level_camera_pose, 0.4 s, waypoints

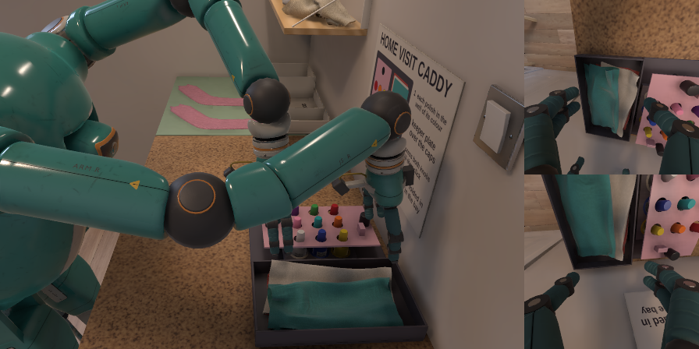R 229 463 578, 19 98 9, -6 -8 100, 92, tips 0 -55 145, 12 54 147, -12 54 147. L 43 471 584, 12 98 -17, -4 18 98, 91, tips 0 55 146, 12 -54 147, -12 -53 147. Base. Camera 1411, 1 52 85, 100 -3 0
R557616395519598509494492600092t500500500i500500500m500500500 L511618396512598483496518598091t500500500i500500500m500500500 B500500500

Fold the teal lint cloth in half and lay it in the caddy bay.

R532601379512599505494495600093m500501500 L491601420508599489495511599092i500499500m500499500
